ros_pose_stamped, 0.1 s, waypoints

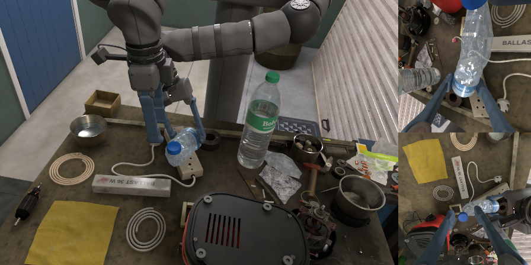R 593 -150 218, 0 12 -99, -100 -5 0, 50. L 475 -90 89, 18 41 -90, 1 -91 -41, 56. Camera 1093 -38 648, -76 -3 -65, -12 99 9
right_pose: {position: {x: 0.5930, y: -0.1499, z: 0.2185}, orientation: {x: -0.723, y: 0.688, z: 0.044, w: 0.043}}
right_gripper: {position: 0.0501}
left_pose: {position: {x: 0.4746, y: -0.0904, z: 0.0888}, orientation: {x: -0.974, y: 0.014, z: -0.088, w: 0.210}}
left_gripper: {position: 0.0560}

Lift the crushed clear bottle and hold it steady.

right_pose: {position: {x: 0.5937, y: -0.1503, z: 0.2179}, orientation: {x: -0.726, y: 0.685, z: 0.045, w: 0.041}}
left_pose: {position: {x: 0.4731, y: -0.1035, z: 0.0852}, orientation: {x: -0.966, y: 0.050, z: -0.113, w: 0.229}}
left_gripper: {position: 0.0489}
